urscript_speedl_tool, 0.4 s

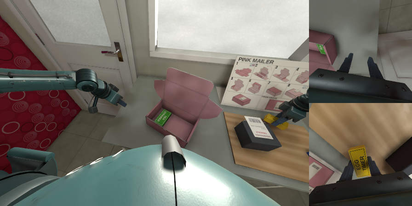R 646 474 290, 0 100 0, -72 0 -70, 40. L -176 400 357, 24 91 34, -82 0 58, 44. Base. Head 7 49. Camera 533, 0 75 66, 100 0 0

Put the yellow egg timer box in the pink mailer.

speedl(in_tool([0.104, 0.143, -0.145, 0.01, 0.00, 0.40]), a=5) # right
rq_move(163) # right
speedl(in_tool([0.000, 0.000, 0.000, 0.00, 0.00, 0.00]), a=5) # left
rq_move(152) # left
set_base([0.000, 0.000, 0.000])
set_head([0.00, 0.00])
